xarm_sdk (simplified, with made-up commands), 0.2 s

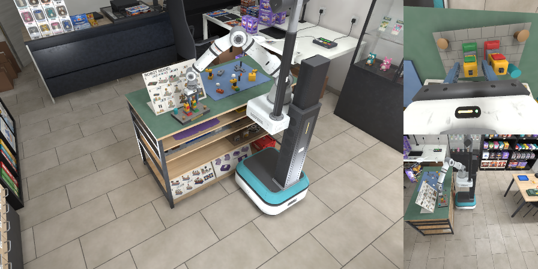R 385 487 81, 0 0 -100, -14 99 0, 52. Base. Camera -994 1189 1120, 66 -36 -65, -51 -86 -4
arm.set_servo_cartesian([385.4, 486.5, 81.1, -180.0, 0.2, -172.2])
arm.set_gripper_position(402)
base.move(0.0, 0.0, 0.0)

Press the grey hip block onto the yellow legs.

arm.set_servo_cartesian([387.0, 483.0, 109.4, -180.2, 0.3, -172.7])
base.move(0.2, 0.0, 0.0)
